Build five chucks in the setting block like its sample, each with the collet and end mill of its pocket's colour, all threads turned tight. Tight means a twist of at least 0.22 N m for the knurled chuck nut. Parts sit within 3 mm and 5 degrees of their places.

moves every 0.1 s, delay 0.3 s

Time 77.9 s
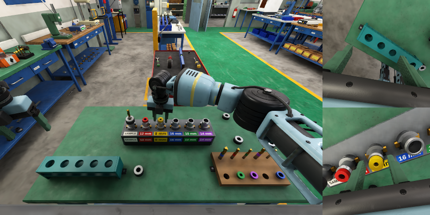C542 R499618355500600500599500483044e563558312 L391590315500600500594500534090e356549248 E500542

R502487500
R503476498
R510464495
R518459492
R530464487
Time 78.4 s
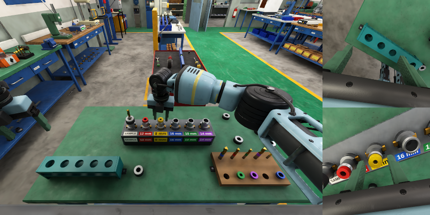C542 R500614355500600500599500483044e563556312 L391590315500600500594500534090e356549248 E500542

R542475482500500499506
R551487478
R555497476499500500500
R557506475
R557512475
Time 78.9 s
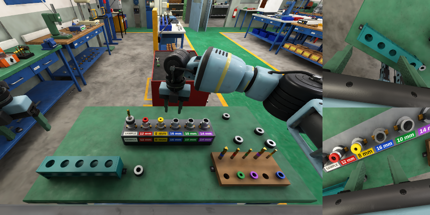C542 R515596349500600501599500483050e579547311 L391590315500600500594500534090e356549248 E500542

R556516475
R556518476
R554520477
R554522477e542506460
R553523477e539504457
